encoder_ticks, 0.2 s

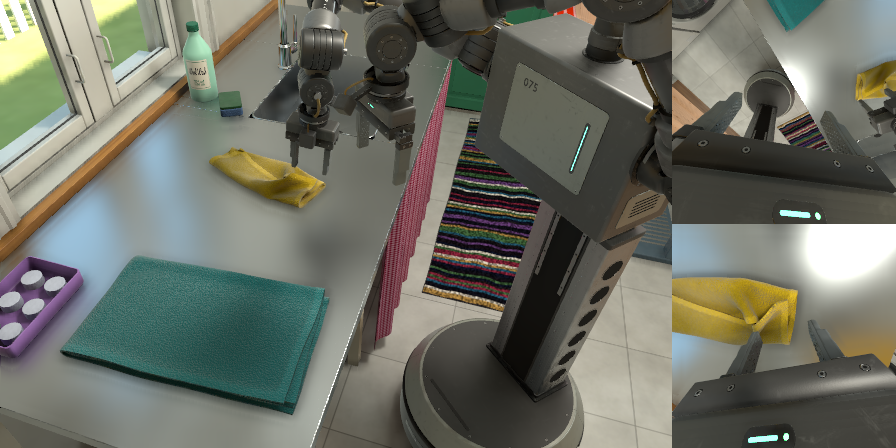R joints 116 50 -122 123 -74 3 113, 448 -361 88, 6 -6 -100, -72 69 -8, 65. L joints 149 -14 -131 90 -27 56 -154, 453 -59 299, 0 0 -100, 0 -100 0, 110. Torso joints 753. Camera 862 563 821, -34 -66 -67, -89 46 1
3372,2622,662,3452,1207,2086,3338,65,3747,1892,562,3077,1738,2689,296,110,753

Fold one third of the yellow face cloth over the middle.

3358,2604,666,3430,1198,2085,3448,70,3747,1892,561,3078,1738,2688,296,110,753
